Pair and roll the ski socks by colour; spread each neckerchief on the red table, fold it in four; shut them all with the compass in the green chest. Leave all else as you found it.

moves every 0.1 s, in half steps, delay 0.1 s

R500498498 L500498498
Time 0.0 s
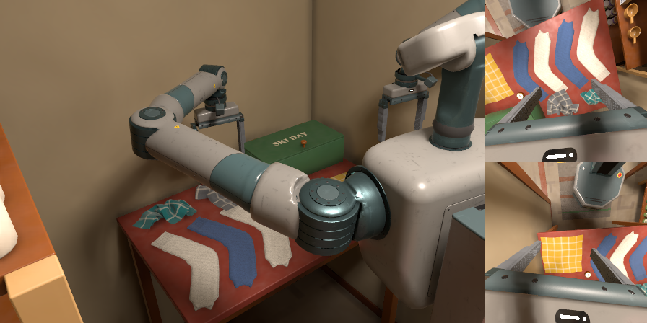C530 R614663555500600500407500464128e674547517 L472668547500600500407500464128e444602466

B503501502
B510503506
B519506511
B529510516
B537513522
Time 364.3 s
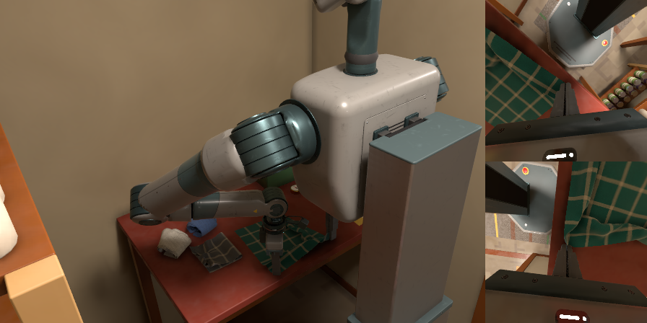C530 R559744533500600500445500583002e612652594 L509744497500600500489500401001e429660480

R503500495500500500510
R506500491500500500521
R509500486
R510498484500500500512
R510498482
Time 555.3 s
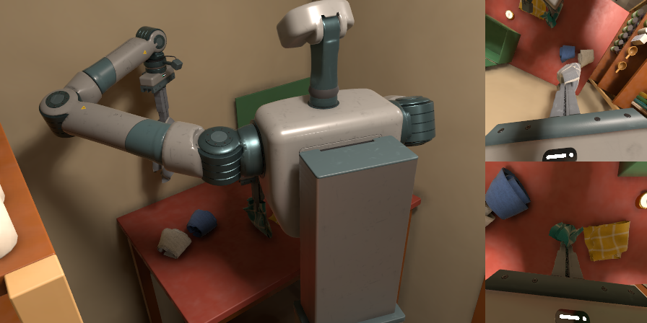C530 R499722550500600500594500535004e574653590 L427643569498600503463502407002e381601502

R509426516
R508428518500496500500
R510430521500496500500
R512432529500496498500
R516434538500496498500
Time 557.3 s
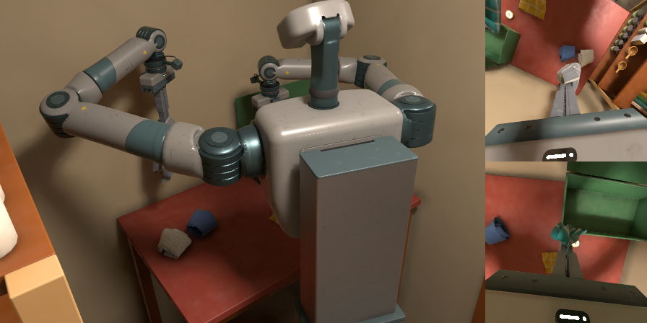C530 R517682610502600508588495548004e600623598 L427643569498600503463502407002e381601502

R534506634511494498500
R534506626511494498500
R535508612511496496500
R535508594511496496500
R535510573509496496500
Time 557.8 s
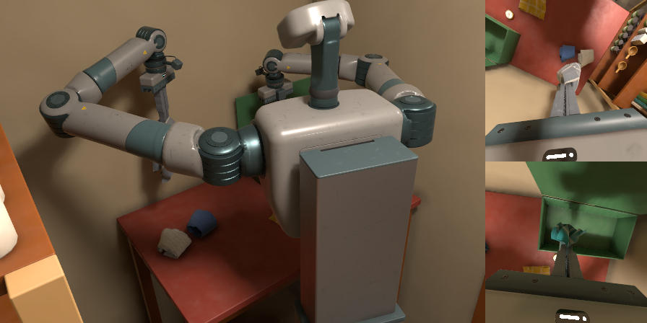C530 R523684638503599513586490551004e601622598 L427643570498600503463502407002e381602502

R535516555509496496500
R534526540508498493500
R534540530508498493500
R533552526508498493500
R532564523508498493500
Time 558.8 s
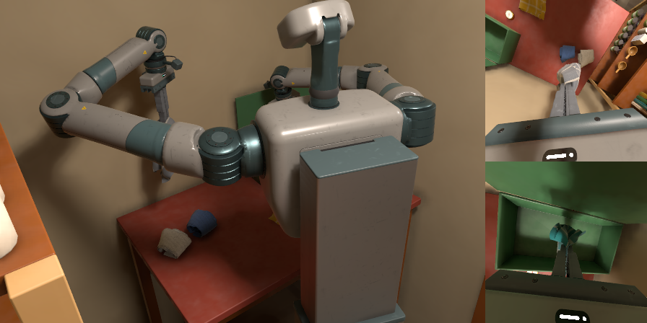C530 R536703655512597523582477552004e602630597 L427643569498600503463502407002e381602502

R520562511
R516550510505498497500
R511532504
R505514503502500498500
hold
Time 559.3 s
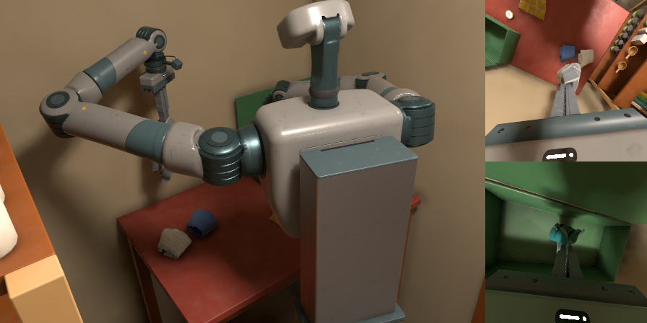C530 R539716657515595526581473552004e602637596 L427643569498600503463502407002e381602502

hold
hold
hold
R497510493
R492522490
R486536487500500498500
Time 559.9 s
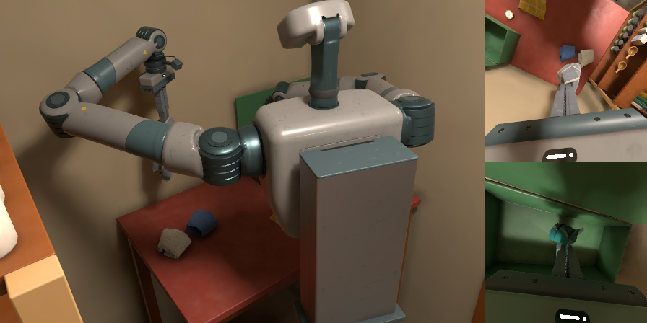C530 R539717658515595527581472552004e601637596 L427643569498600503463502407002e381602502

R483542486
R479544485502500498500
R477542485502500498500
R473540482500500500500
R470540479497498503500
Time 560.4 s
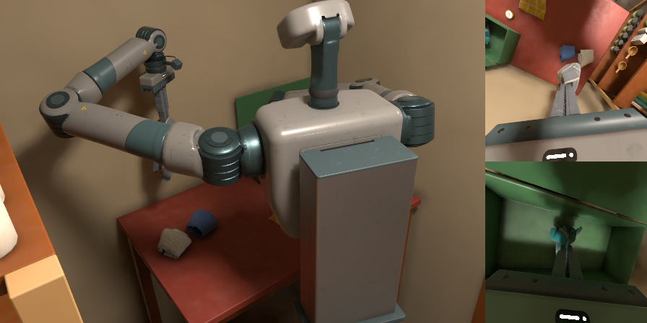C530 R535725655516595527581471551004e596642595 L427643569498600503463502407002e381602502

R466536478494498507500
R460534475493498513500
R460532475491500514500
R463530474491500514500
R466524476489498514500
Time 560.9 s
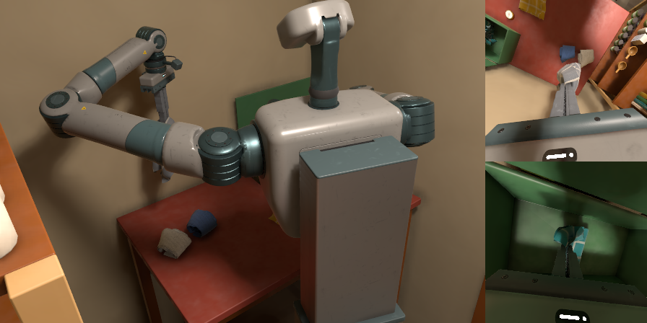C530 R528733651512596524582476553004e592647594 L427643569498600503463502407002e381601502

R470522479489498514500
R471518482488498516500
R473516482490498516500
R479512485491500514500
R485510486493500513500
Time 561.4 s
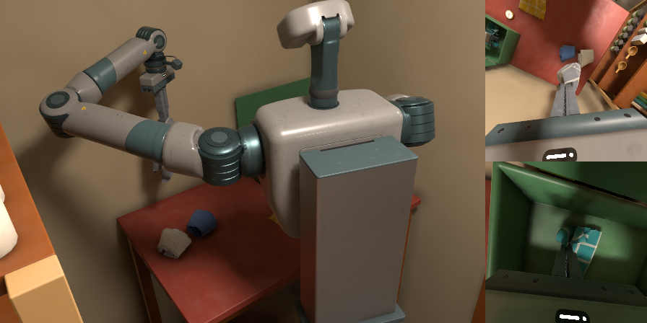C530 R521738647503599517583489555004e591651593 L427643569498600503463502407002e381601502

R490506492
hold
R499500496498500502500
hold
hold
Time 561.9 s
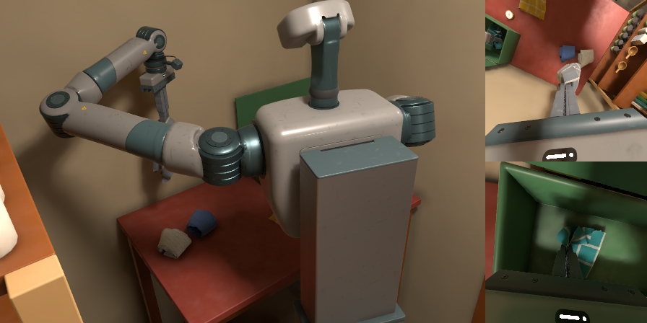C530 R518740646496599513583496555004e591653592 L427643569498600503463502407002e381601502

hold
hold
R499500496500500502510
R497500495500500502516
R493498494
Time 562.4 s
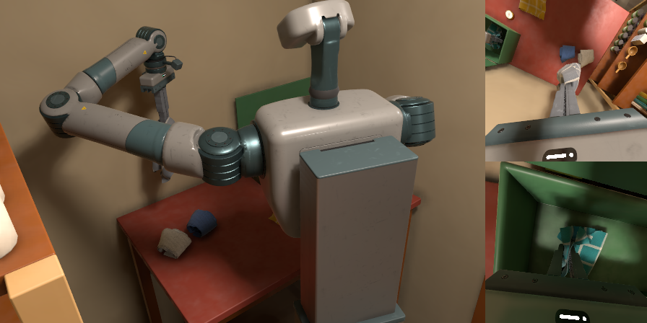C530 R518740645496599512583497555020e591653592 L427643569498600503463502407002e381602502

R493496494497500503500
R488496491
R484498488497500503500
R479498483497498503500
R476498480497498505500
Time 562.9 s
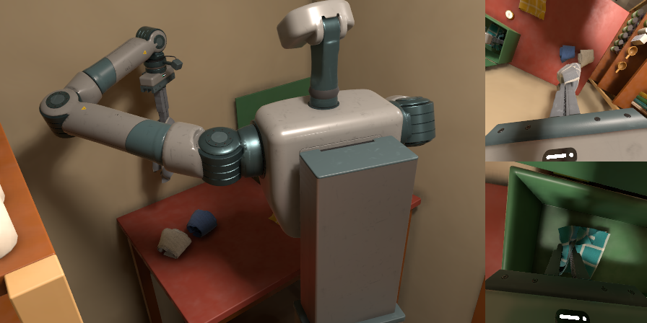C530 R515740644494599510583499555020e589653592 L427643569498600503463502407002e381601502

R472496480
R472496480497500505500
R477496485
R482494488499500504503
R491482492
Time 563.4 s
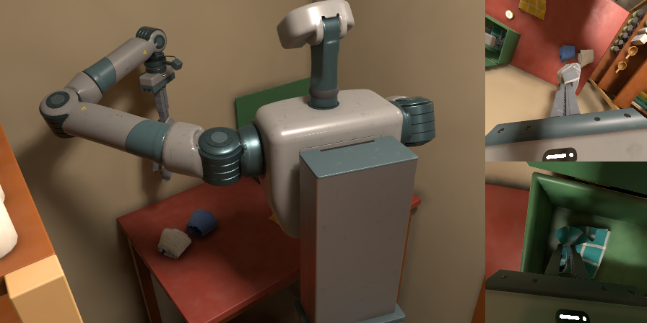C530 R509740640491599508583503556020e587654592 L427643569498600503463502407002e381601502

R497466493
R503442495
R504424493
R504410493
R506406491498500500507
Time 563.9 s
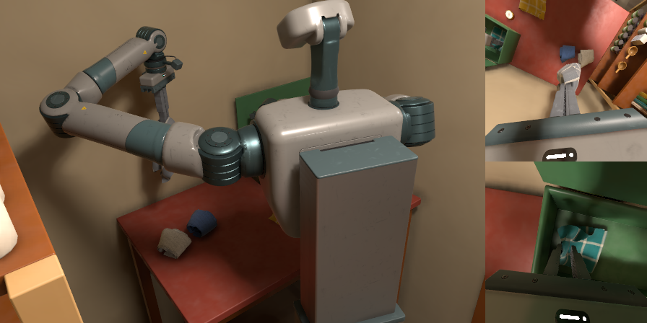C530 R508730639490599509583503556023e589651593 L427643570498600503463502407002e381601502

R515404495498500498500
R527404498499500496510
R534410501499500494500
R538422502499500494500
R529446500
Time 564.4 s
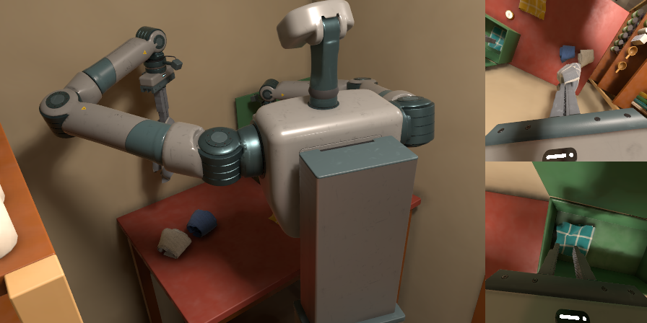C530 R512711639493599509583501556034e594640596 L427643569498600503463502407002e381601502

hold
R509490498
hold
hold
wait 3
R504498499
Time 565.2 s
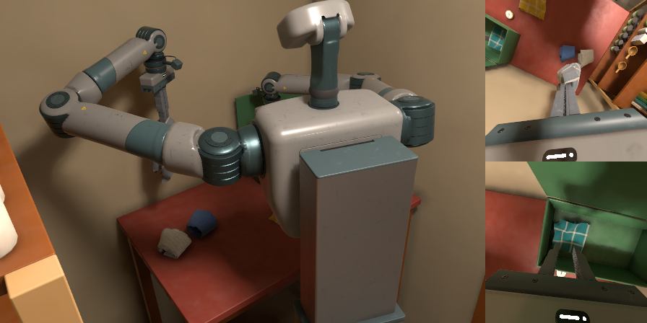C530 R515707639494599508583500556034e596636597 L427643569498600503463502407002e381601502

hold
hold
R505488478500500498505
R507478459498500498510
R510466437497500495500
R512462427497500495506e514480503
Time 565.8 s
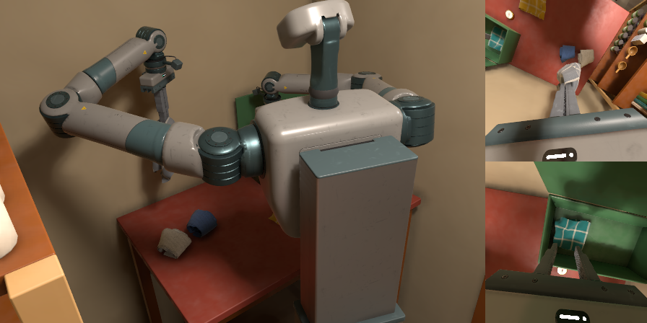C530 R516705636495600508583500556044e597636597 L427643570498600503463502407002e381601502

R511466419495500495500e516480501
R513474413495500495504
R512486406495500495500
R511496402495500497504
R511504394493500496500
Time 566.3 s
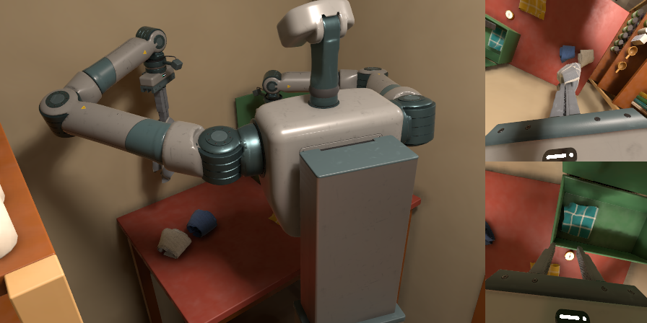C530 R517700621498600506583498556054e602632597 L427643569498600503463502407002e381601502

R510510388493500496504
R509516383
R509520383495500497500
R510524388
R511528392495500497504
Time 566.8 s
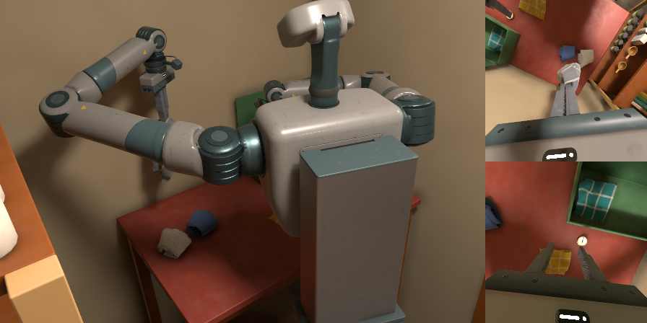C530 R519702596501600503583498556062e604636596 L427643569498600503463502407002e381601502

R514538397
R515548403
R516566405
R516578407500500500503
R517588412
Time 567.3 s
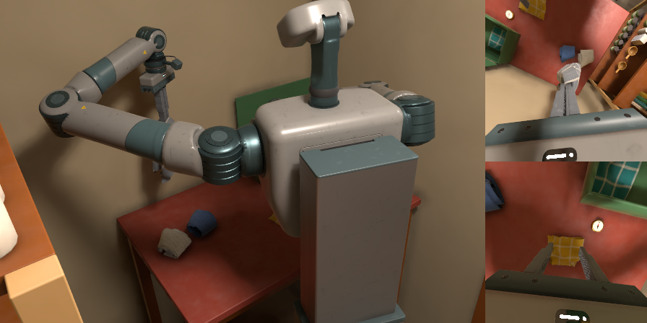C530 R522712576502600501583498556070e603644595 L427643569498600503463502407002e381601502

R516590417e494566480
R513582429
R512568443500500500500
R508542463
R506520481
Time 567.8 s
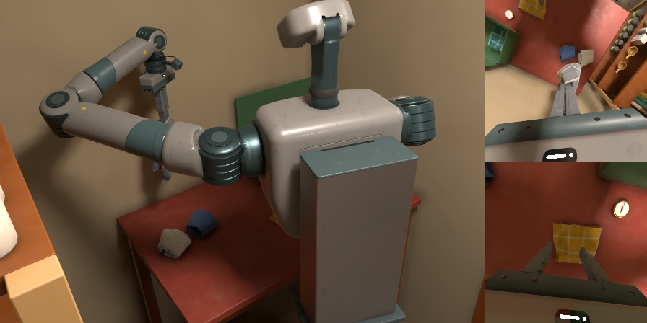C530 R524729561502600502583497556069e602657591 L427643569498600503463502407002e381601502

R504506493
hold
hold
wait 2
R501510496500500500503
R499522496500500500507
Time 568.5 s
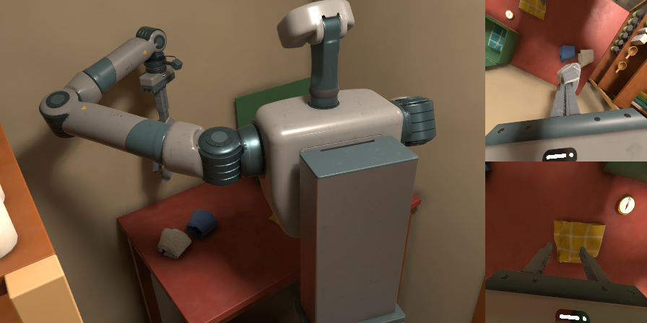C530 R525731560502600501583497556069e602659590 L427643569498600503463502407002e381601502

R497534493
R495540493
R497542493
R497540495
R501534496
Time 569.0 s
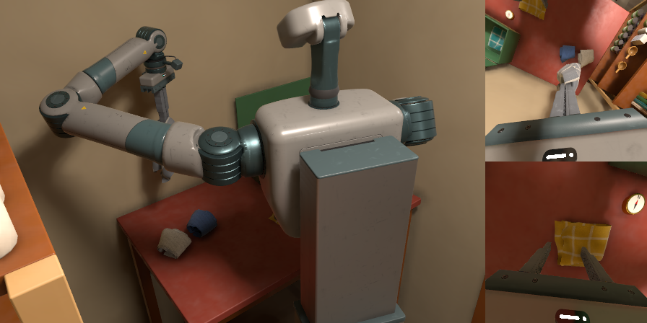C530 R524737559502600501583497556076e601663588 L427643569498600503463502407002e381601502

R500528498
R502524498
R502522498
R502518498
R502514498
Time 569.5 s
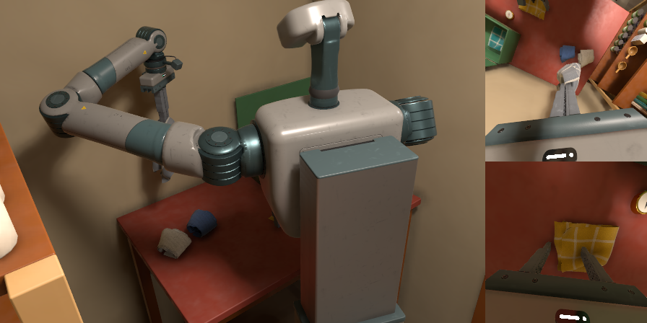C530 R523743559502600501583497556076e601667586 L427643569498600503463502407002e381601502

hold
hold
hold
R502506498
hold
hold
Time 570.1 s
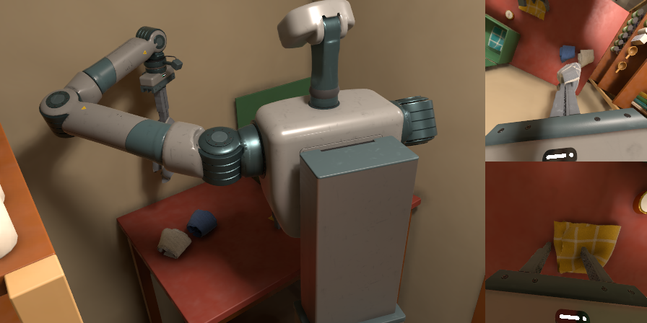C530 R523745559502600501583497556076e601667586 L427643569498600503463502407002e381601502

R506506501500500500497
R508506502500500500495
R511506504
R513506507500500500492
R515506507
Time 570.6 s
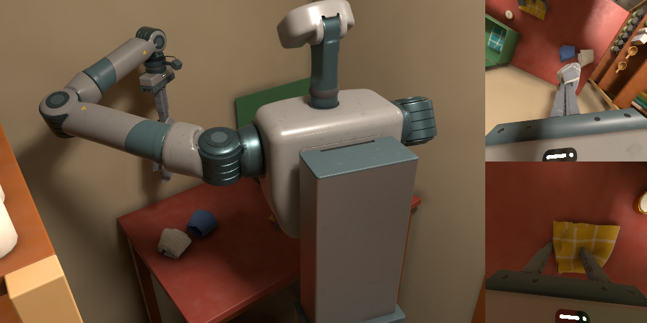C530 R524745559502600501583497556064e602667586 L427643569498600503463502407002e381601502

R513506505500500502493
R513506505
R511506504500500502494
R511506504
R511506504500500500493
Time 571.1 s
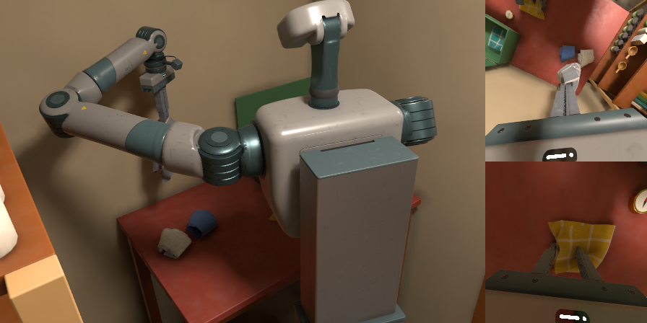C530 R526745560502600502583497556050e604667586 L427643569498600503463502407002e381601502

R511506504
R512506503500502502493
R513506505
R512506503500500502493
R514506503
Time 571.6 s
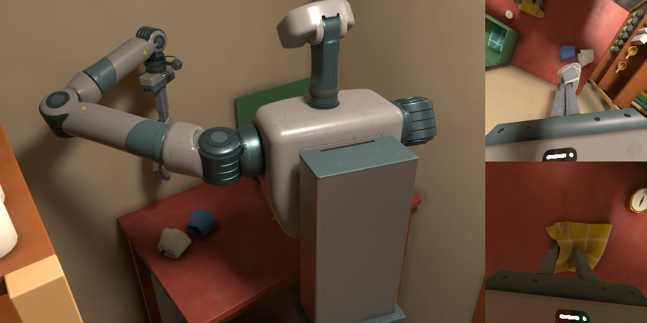C530 R527745561502600502583497555036e606666586 L427643569498600503463502407002e381601502

R512508503498500500493e508494502
R511508504
R511508504498500500492
R513508505500500500500
R513508505500500500493
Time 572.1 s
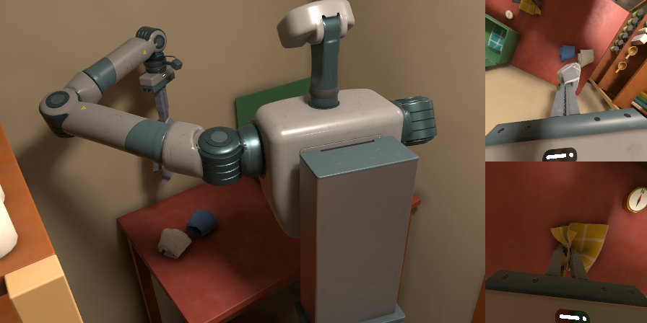C530 R529745563502600501583498556017e607665587 L427643569498600503463502407002e381601502

R515508505
R515508505500500500495
hold
R510508502
hold
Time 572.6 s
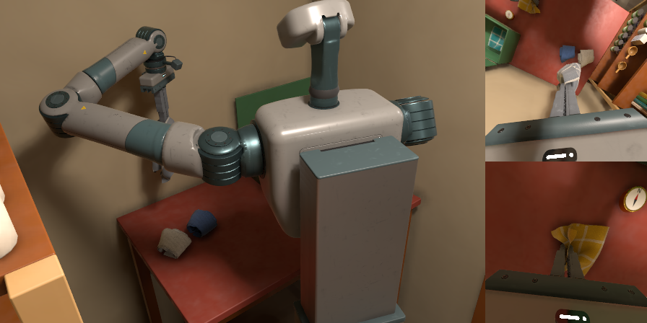C530 R530745563502600501583498556006e610664587 L427643569498600503463502407002e381601502

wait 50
R508498502
R508486502
R509472504498502500490
R505458503
R507450504496500499500
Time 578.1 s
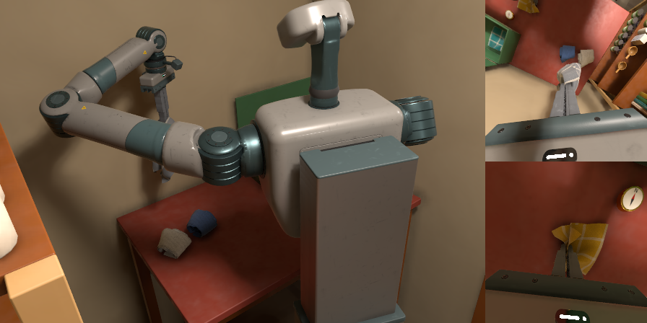C530 R531744564502600501583498556004e610663587 L427643570498600503463502407002e381601502

R505450503496500499500
R505450503496500499500
R505454503496500501500
R506460501
R506466501
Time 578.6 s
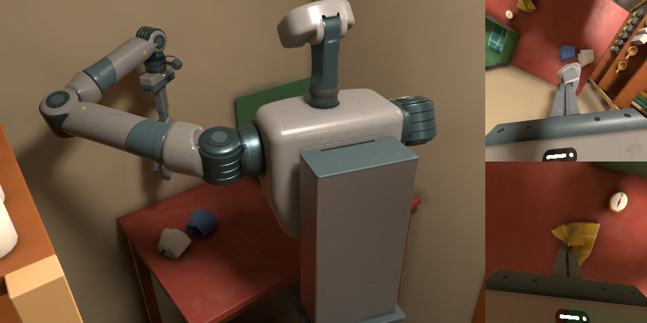C530 R532733565502600498583499555003e612658589 L427643569498600503463502407002e381601502

R504478501498500500500
hold
R502496498
hold
hold
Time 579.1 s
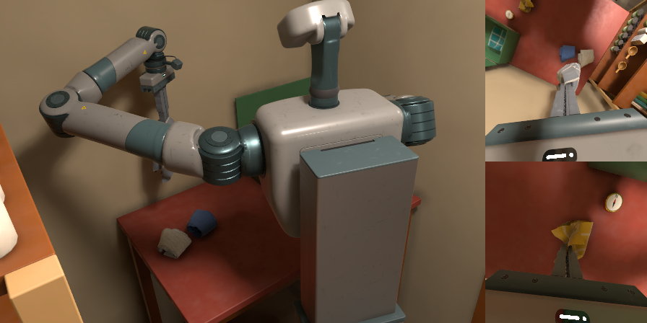C530 R532729565502600497583500555003e613656590 L427643569498600503463502407002e381601502

hold
hold
hold
R503484503
R503468507500500498500
R503448513e495462513
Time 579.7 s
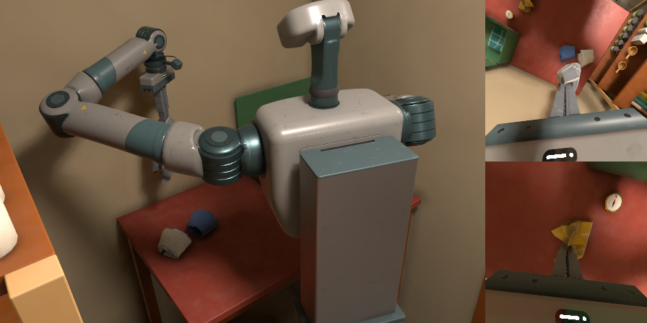C530 R533728566502600497583500555003e613655590 L427643569498600503463502407002e381601502

R503440513501500496500e492454517
R505432515501502496500
R504430517501502496500
R504428519501502496500
R506428522501502496500
